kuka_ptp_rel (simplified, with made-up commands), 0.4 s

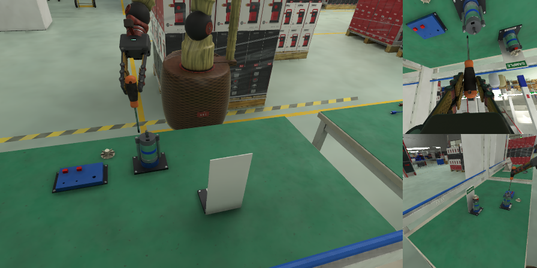R joints 49 -13 36 121 111 35 44, 496 -304 322, 83 -13 -54, 19 98 5, 32. Torso joints 245. Base. Camera 1233 -266 677, -77 20 -60, 22 98 4

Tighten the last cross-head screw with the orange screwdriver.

PTP_REL {A1 5.91, A2 11.78, A3 -6.97, A4 -8.80, A5 -30.50, A6 20.62, A7 5.49}
GRIP(20.6)
